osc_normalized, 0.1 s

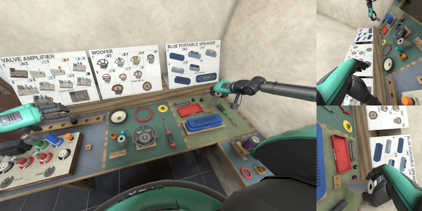R 470 -497 174, 32 -44 -84, 81 59 0, 32, tips 15 25 124, 24 72 125, 5 71 125, -10 43 56, -22 42 51. L 432 332 240, 52 -7 -85, -28 93 -24, 96, tips 15 12 123, 21 -106 124, 4 -106 125, -13 -107 122, -28 -104 102. Base. Head -14 46. Camera 89 -20 603, 66 -17 -73, -25 -97 1

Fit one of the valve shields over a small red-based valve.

[-0.017, 0.148, 0.021, 0.004, -0.002, 0.018, 0.65, 0.000, 0.000, 0.000, 0.000, 0.000, 0.000, 0.000, 0.000, 0.000, 0.000, 0.000, 0.000, 0.000, 0.000, 0.000, 0.000, 0.000, 0.000, 0.000, 0.000, 0.000, -1.00, 0.000, 0.000, 0.000, 0.000, 0.000, 0.000, 0.000, 0.000, 0.000, 0.000, 0.000, 0.000, 0.000, 0.000, 0.000, 0.000, 0.000, 0.000, 0.000, 0.000]
